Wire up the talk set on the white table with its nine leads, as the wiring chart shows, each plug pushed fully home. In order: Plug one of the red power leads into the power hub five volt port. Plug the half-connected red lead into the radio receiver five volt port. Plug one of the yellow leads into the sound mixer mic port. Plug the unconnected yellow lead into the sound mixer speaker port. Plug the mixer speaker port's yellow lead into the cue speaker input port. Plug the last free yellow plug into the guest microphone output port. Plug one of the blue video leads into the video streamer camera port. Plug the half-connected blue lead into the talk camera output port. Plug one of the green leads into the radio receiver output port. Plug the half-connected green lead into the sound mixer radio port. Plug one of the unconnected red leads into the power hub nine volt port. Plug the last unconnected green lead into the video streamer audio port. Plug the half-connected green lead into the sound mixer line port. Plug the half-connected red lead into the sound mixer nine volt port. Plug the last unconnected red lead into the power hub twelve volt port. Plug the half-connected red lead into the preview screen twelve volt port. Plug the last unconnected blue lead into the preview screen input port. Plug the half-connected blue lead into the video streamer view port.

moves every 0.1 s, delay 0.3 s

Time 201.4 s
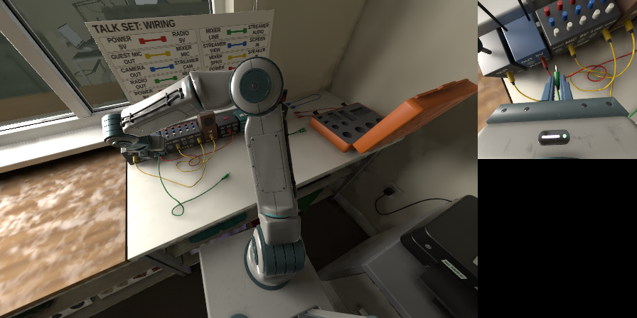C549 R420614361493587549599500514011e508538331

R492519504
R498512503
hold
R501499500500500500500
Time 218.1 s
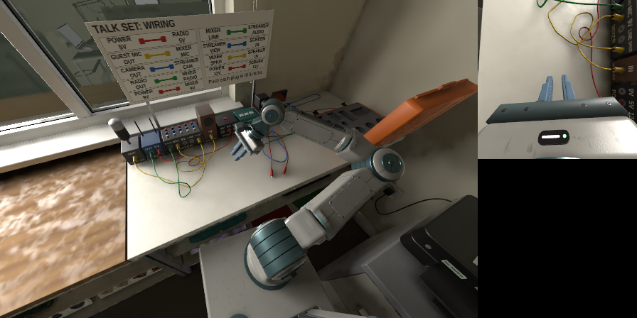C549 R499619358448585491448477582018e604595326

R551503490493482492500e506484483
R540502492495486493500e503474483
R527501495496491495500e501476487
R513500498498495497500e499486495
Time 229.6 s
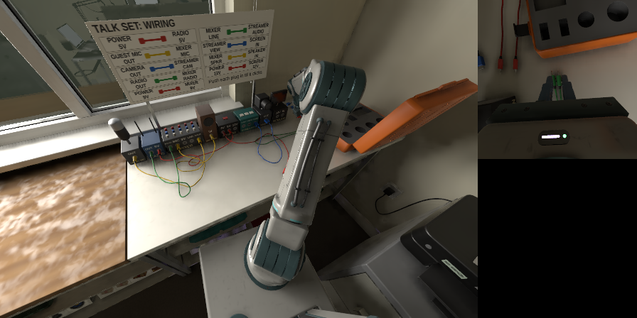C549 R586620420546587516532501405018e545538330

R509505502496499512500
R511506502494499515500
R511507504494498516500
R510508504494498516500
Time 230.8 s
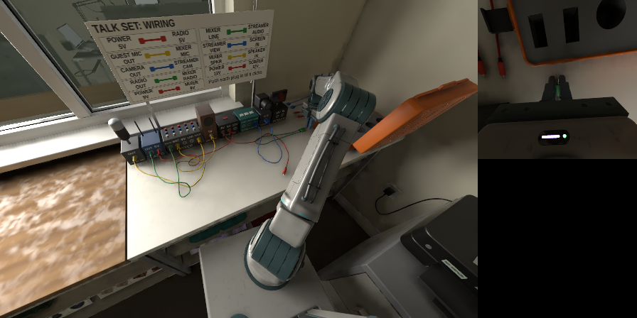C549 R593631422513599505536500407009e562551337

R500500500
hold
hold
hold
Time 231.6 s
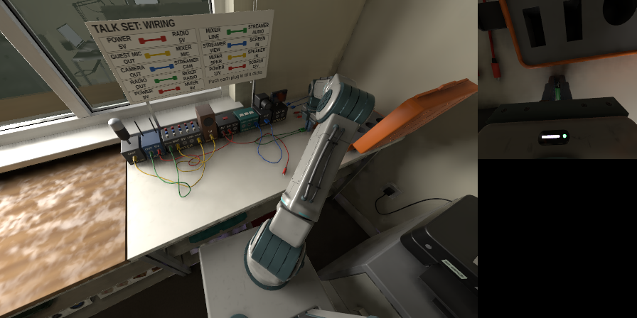C549 R593634422513599505536500407009e563552338

R500500500500500500497
hold
hold
R500500500500500500508
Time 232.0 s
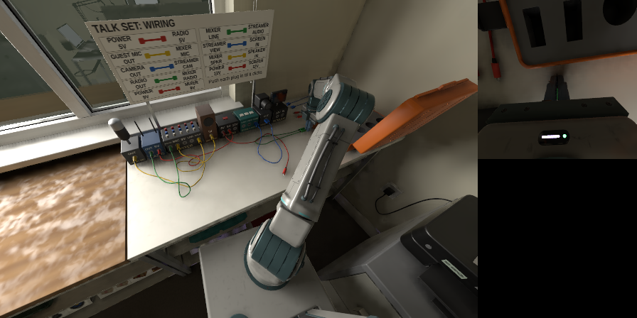C549 R593634422513599505536500407002e563552338

R502499498500502500500
R505498496500506500500
R510498492500510500500
R513499490500513500500e505498495
R514500489500513500500
R511500491500511500500
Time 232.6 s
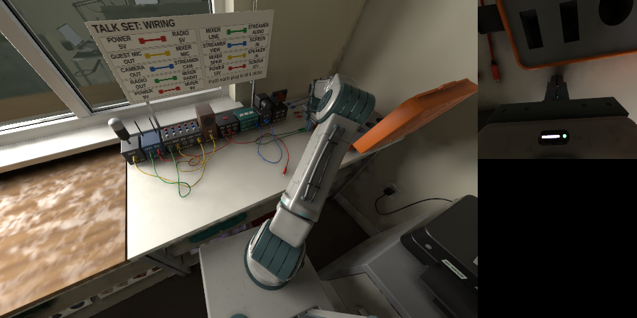C549 R594634422513599505532500405002e563552338

R507500495500507500508
hold
hold
hold
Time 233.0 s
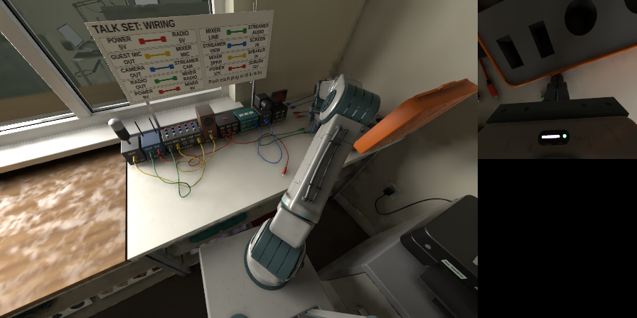C549 R599634418514599502516500401003e564551336

hold
R500500500500500500517
hold
hold
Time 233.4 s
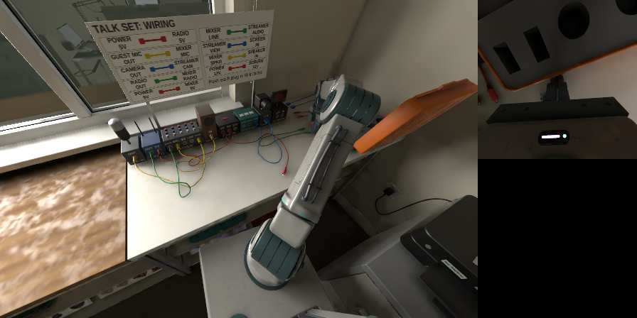C549 R600634417514599502513500401003e564551336

hold
hold
R498499499501500497500
R495499499501500494500
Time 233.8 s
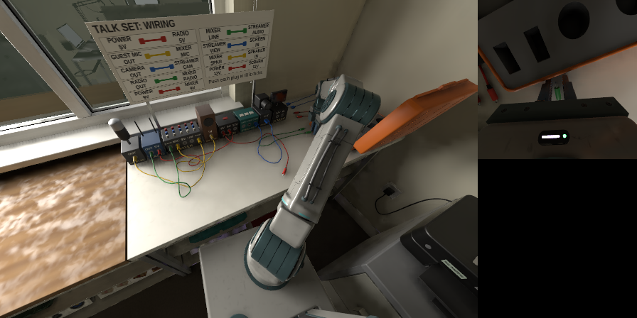C549 R600634417514599502513500401020e564552336

R493499499501500492500
R494500499501500491500
R494500499501500491500
R493499499501500491500
R493499499501500491500
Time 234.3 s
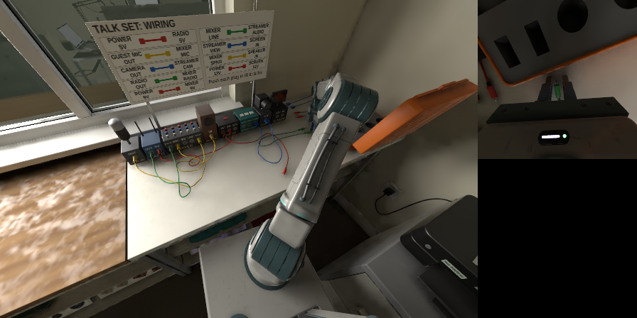C549 R598634417520598503513500401020e561549336

R493499498501500491500
R493499499501500491500
R493499499501500491500
R493499499501500491500
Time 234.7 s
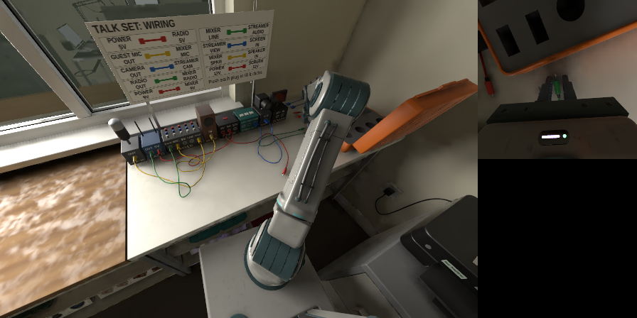C549 R595634417533594504513500401020e554546336

R493500499501500491500
R495501500501500494500
hold
hold
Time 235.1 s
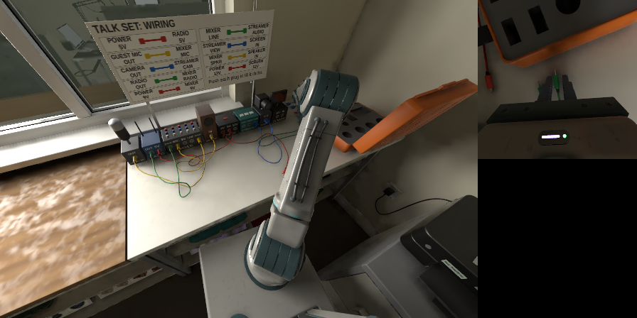C549 R593633416545589506513500401020e548543336

hold
R500499500500500500480
hold
R500500500
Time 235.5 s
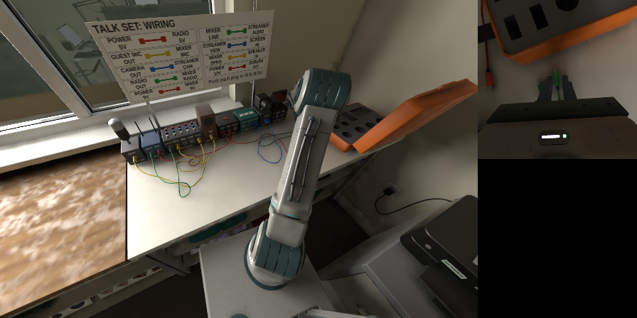C549 R591634416549587507513500401020e545543336

hold
hold
hold
hold
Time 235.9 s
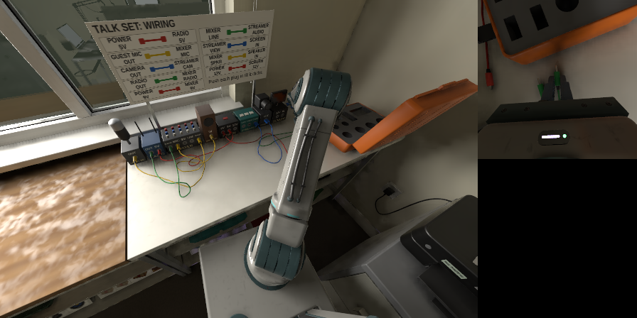C549 R591634416549587507513500401011e545543336

R500492500
R500481500500500499500
R500464500
R500451500
R500442500e500488483
R499440500500499500500
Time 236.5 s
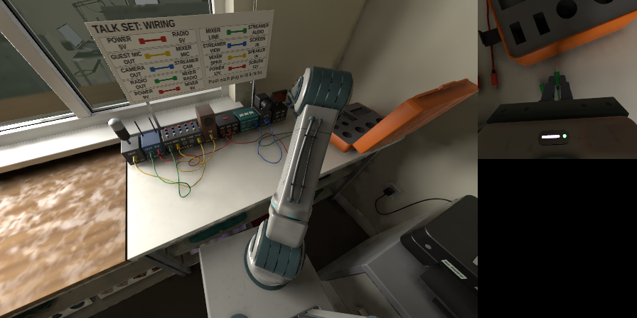C549 R591629416550586507513500401011e544542335

R490446500500493500500
R476456499500484500500
R464476497499476500500
R457496496499472500500
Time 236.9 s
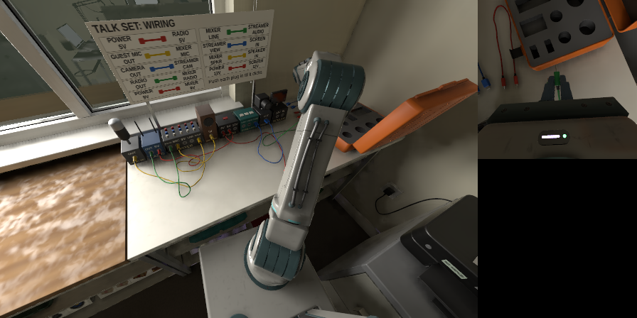C549 R591605416550586508514501401011e543537328

R454510496500470500500
R453515496500469501500
R454515496500469501500
R454515496500469501500
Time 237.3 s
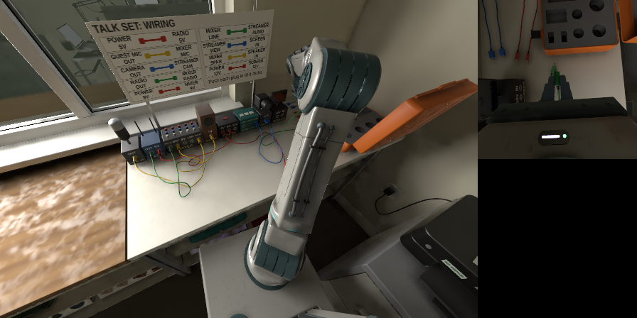C549 R576598415545586523547499412011e539529318

R453515496500469500500
R453515495500469500500
R453515496499469501500
R453515496499469501500
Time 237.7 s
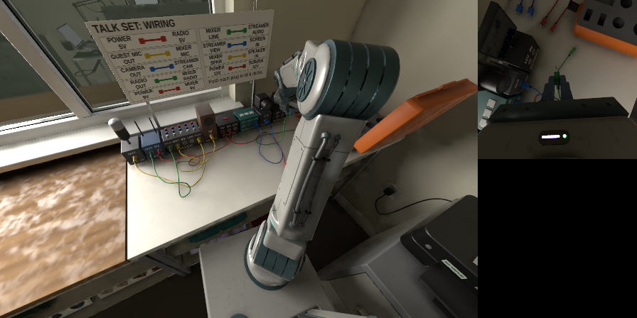C549 R557604413530586540580500440011e535525308

R454515496500469501500e507500497
R454515496500469500500e511501500
R455514496500469500500
R454515496500469500500
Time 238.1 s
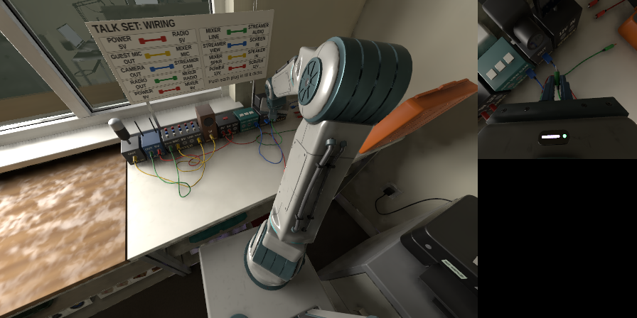C549 R538610412510587549598499480011e534523304

R458516497500472501500
R465518498500477501500
R476520501500485500500
R486521502500492500500
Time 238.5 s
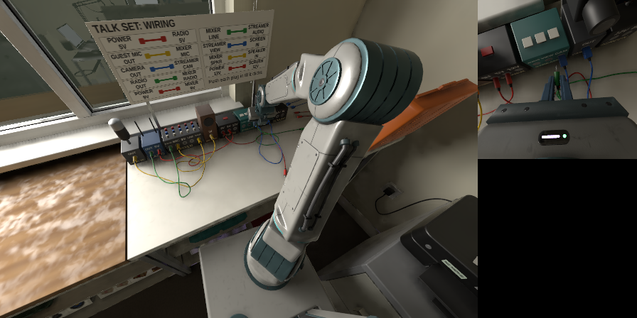C549 R519617410489587549597499524011e539524305

R494516503
hold
R500501500
hold
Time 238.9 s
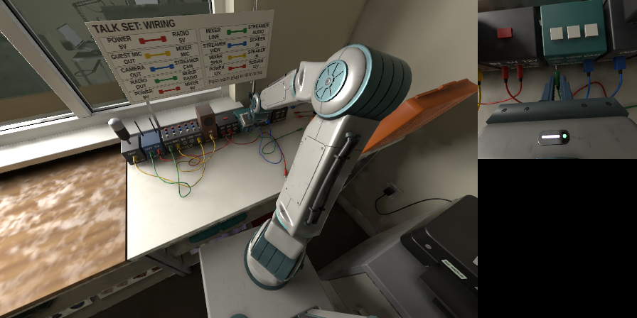C549 R510625410480587545591499542011e544528312

hold
R500499501
R499498504499500500500
R498499505
R498500506
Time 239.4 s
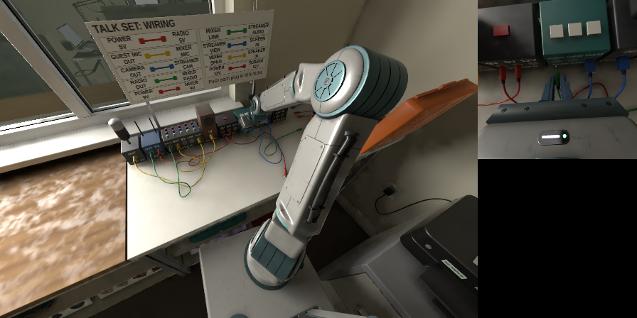C549 R510626411480587545591499542011e544528313

R498500505
R498500506
R497500506
R497500506
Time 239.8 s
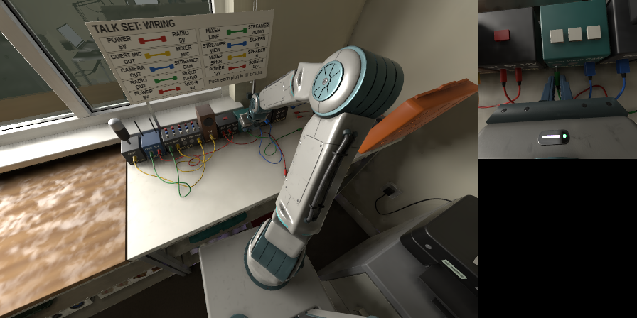C549 R509625412480587545591500542011e544529315

R497500506
R497500507
R496500508501500501500
R496500509
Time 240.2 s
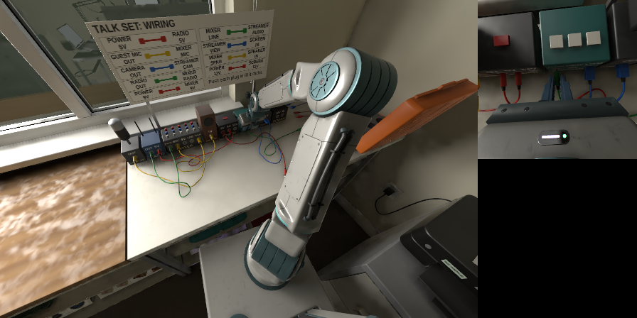C549 R509625414480587544591500542011e544530317

hold
R498500504
R499500502
hold
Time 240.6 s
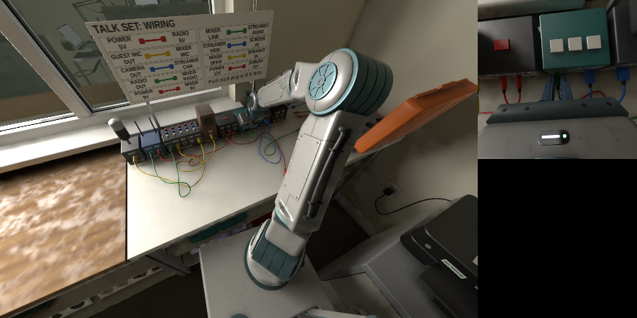C549 R508625416480588544591500542011e544530318

hold
R500500500500500500500
hold
hold
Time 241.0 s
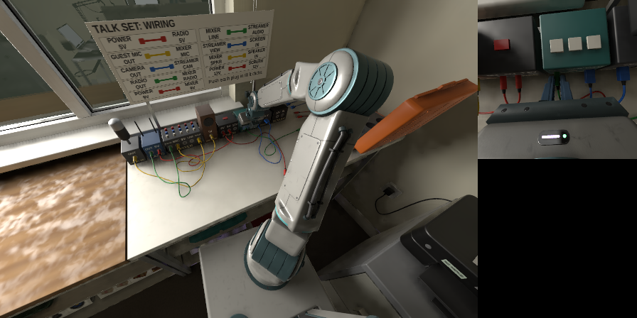C549 R508625416480587544591500542011e544530318

hold
R499500500500500500514
R499500500500500500507
hold
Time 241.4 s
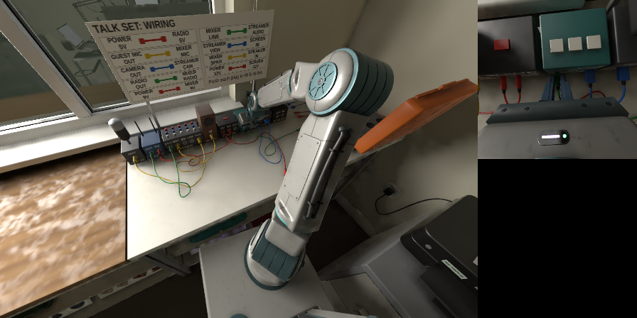C549 R508625416480587544591500542011e544530318

R501500500
R501499500
R502491496
R506482491500501500500
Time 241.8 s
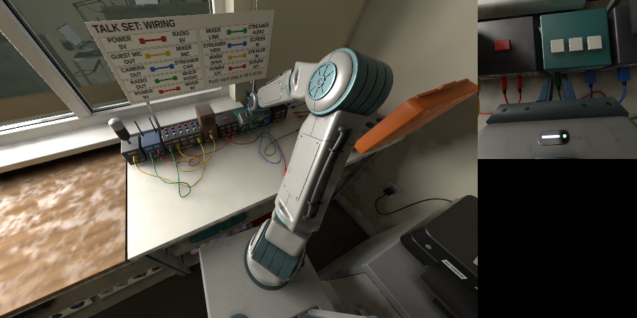C549 R508625416480587544591500542018e544530318

R520479491500508500500
R534483496500517500500
R544491502500525500500
R546498506500528500500
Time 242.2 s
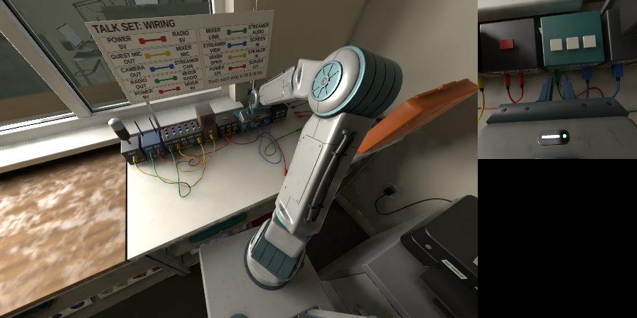C549 R510621413480587544591500540018e544529314

R548501508500530500500
R549502509500530500500
R548501508500530499500
R548502508500530499500
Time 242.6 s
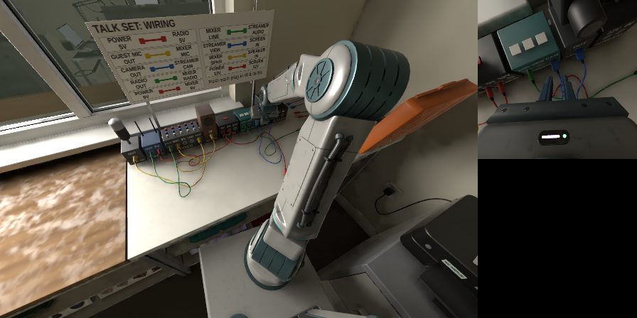C549 R527618414496587549600501507018e539525309

R548501508500530499500e499506515
R549502508500529499500
R550502508500530499500
R549502508500530499500
